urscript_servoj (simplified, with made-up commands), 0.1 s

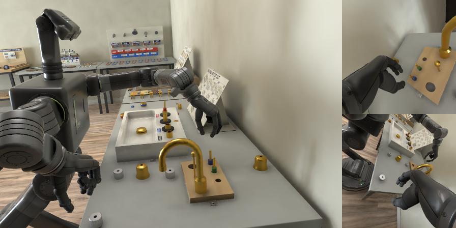R joints 103 125 -78 124 131 -91 -62, 178 -424 178, 1 1 -100, 39 92 1, 42, tips 15 18 124, 24 76 125, 6 76 125, -10 40 66, -22 39 60. L joints 96 13 -84 84 67 -67 42, 555 -73 145, 0 -1 -100, -84 54 0, 24, tips 15 -27 124, 24 -66 125, 6 -66 125, -10 -40 66, -21 -39 60. Torso joints 240. Base. Camera 361 -895 519, 7 94 -33, 99 -10 -6
right: servoj([1.7959, 2.1881, -1.3564, 2.1653, 2.2902, -1.5948, -1.0789])
right: rq_move(143)
right: set_thumb([0.015, 0.018, 0.124])
right: set_index([0.024, 0.076, 0.125])
right: set_middle([0.006, 0.076, 0.125])
right: set_ring([-0.010, 0.040, 0.066])
right: set_little([-0.022, 0.039, 0.060])
left: servoj([1.6786, 0.2294, -1.4619, 1.4685, 1.1657, -1.1752, 0.7353])
left: rq_move(192)
left: set_thumb([0.015, -0.027, 0.124])
left: set_index([0.024, -0.066, 0.125])
left: set_middle([0.006, -0.066, 0.125])
left: set_ring([-0.010, -0.040, 0.066])
left: set_little([-0.021, -0.039, 0.060])
set_torso([0.240])
set_base([0.000, 0.000, 0.0000])

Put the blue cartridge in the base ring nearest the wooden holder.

right: servoj([1.7960, 2.1881, -1.3555, 2.1675, 2.2909, -1.5940, -1.0768])
right: set_thumb([0.015, 0.019, 0.124])
right: set_index([0.023, 0.075, 0.125])
right: set_little([-0.021, 0.039, 0.060])
left: servoj([1.6453, 0.1782, -1.4823, 1.4204, 1.1110, -1.1504, 0.7729])
left: set_index([0.023, -0.066, 0.125])
left: set_middle([0.006, -0.067, 0.125])
set_base([0.000, 0.000, -0.0001])
